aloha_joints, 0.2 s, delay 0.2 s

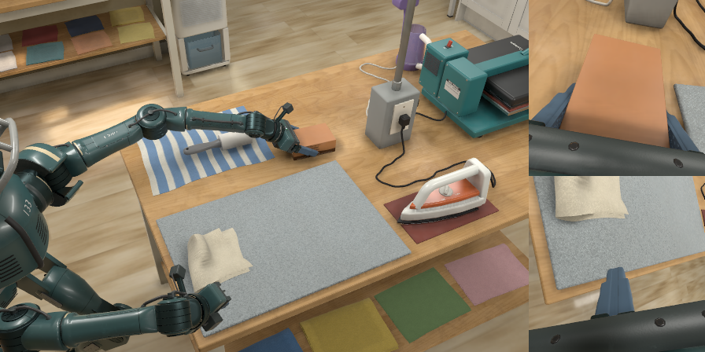R joints 106 3 -106 29 -33 73 58, 651 21 100, 11 68 -73, 56 56 61, 0. L joints 102 57 -118 40 78 -33 -145, 641 704 13, 65 51 -57, 61 -79 -2, 90. Torso joints 221. Camera 990 -559 1129, -27 67 -69, 94 35 -2
[1.785, 0.997, -2.064, 0.707, 1.367, -0.580, -2.523, 0.81, 1.846, 0.055, -1.842, 0.499, -0.577, 1.276, 1.012, 0.00, 0.221]

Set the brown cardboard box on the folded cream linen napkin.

[1.872, 1.042, -2.075, 0.811, 1.290, -0.646, -2.473, 0.78, 1.849, 0.063, -1.842, 0.514, -0.577, 1.270, 1.015, 0.00, 0.221]
